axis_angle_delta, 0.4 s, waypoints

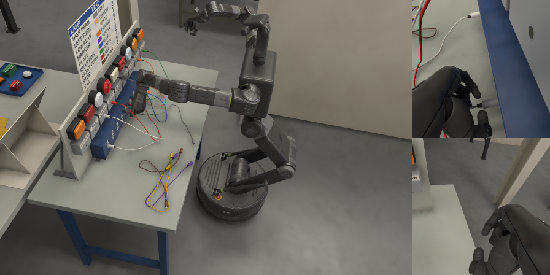R 448 -320 279, 21 27 -94, 78 -63 -1, 12, tips 17 28 106, 17 66 108, 6 44 74, -10 40 66, -21 39 59. L 636 199 50, 38 -10 -92, 24 -95 20, 11, tips 16 -29 106, 18 -65 107, 7 -44 66, -10 -41 58, -22 -41 53. Base. Camera 56 1428 1299, 8 -68 -73, -98 -20 8

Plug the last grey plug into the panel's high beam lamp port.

right position: -0.1 0.0 0.0; rotation: 0.18 -0.97 -0.18 0.1; gripper: 1.2; thumb: -0.1 -0.1 0.0; index: 0.0 0.0 0.0; middle: 0.0 0.0 0.0; ring: 0.0 0.0 0.0; little: 0.0 0.0 0.0
left position: -13.3 -0.1 3.3; rotation: 0.22 0.06 0.97 4.1; gripper: 1.2; thumb: 0.1 0.0 0.1; index: -0.1 -0.2 0.0; middle: -0.1 0.1 0.8; ring: 0.0 0.1 0.7; little: 0.1 0.1 0.5
base: 0.0 0.0 0.0
